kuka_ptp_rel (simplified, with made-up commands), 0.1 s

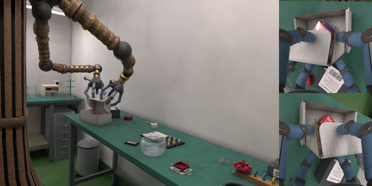R joints 5 58 -91 63 94 -81 -19, 543 156 994, -50 20 -84, 28 96 5, 75, tips 0 -48 179, 47 -1 179, 0 47 179, -47 0 179. L joints -94 -39 83 100 70 -98 -13, 488 293 995, -22 -49 -84, -86 50 -6, 75, tips 0 48 179, 46 0 179, 0 -47 179, -47 0 179. Torso joints 619. Base. Camera -51 -1320 1270, 51 85 -12, 86 -51 6

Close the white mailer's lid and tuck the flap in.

R: PTP_REL {A1 3.15, A2 -0.39, A3 -2.06, A4 5.84, A5 -3.98, A6 3.17, A7 2.28}
R: GRIP(74.3)
L: PTP_REL {A1 4.10, A2 0.22, A3 -3.82, A4 3.65, A5 -3.39, A6 2.12, A7 -0.76}
L: GRIP(74.6)
